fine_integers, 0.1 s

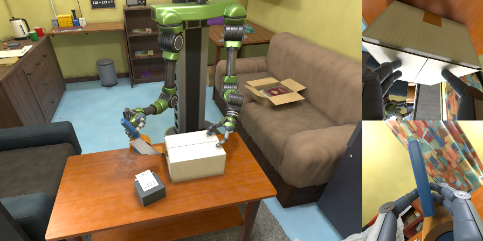R 506 -583 308, 93 -35 10, -24 -80 -55, 16, tips 0 -12 145, 12 20 146, -12 23 145. L 566 -182 169, -8 -64 -76, 100 -4 -7, 80, tips 0 47 146, 12 -50 146, -12 -50 146. Base. Camera 1362 -711 956, -75 32 -58, 40 92 -2
50603,-58346,30805,-17797,9200,-21974,1596,0,-1189,14459,1151,1963,14556,-1152,2272,14461,56603,-18163,16935,18573,18252,-7555,7994,0,4745,14562,1152,-4955,14632,-1152,-4965,14628,0,0,0

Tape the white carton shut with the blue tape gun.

51784,-50909,35497,-20096,4390,-24702,108,0,865,13485,1152,-216,13669,-1151,-253,13388,56571,-18023,16488,18602,18320,-7521,8333,0,5013,14563,1151,-5006,14664,-1152,-4920,14668,-2,-12,-1
